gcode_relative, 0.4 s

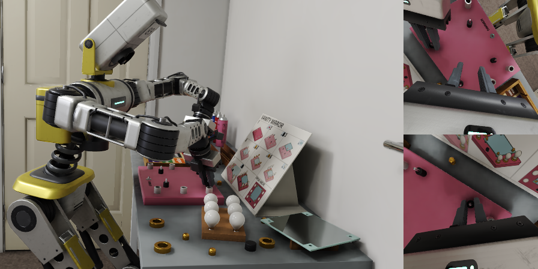R 402 70 48, 19 44 -88, 92 -40 0, 16. L 312 166 120, -19 -44 -88, -92 40 0, 36. Base. Camera 573 -1149 430, -16 97 -18, 98 18 8

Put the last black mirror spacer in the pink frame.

T1 G91 G1 X0.0 Y0.2 Z-3.1 A0.0 B0.0 C0.0 S10.6
